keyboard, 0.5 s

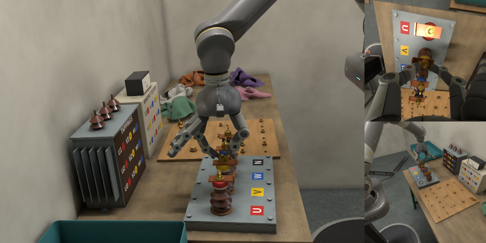R 59 418 877, 0 100 0, -100 0 9, 22, tips 0 -24 176, 30 125 157, 0 22 178, -30 125 157. Camera 573, -4 35 94, 99 10 0

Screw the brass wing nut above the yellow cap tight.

> d1 f2 e36 x1 thumb 0 0 -1
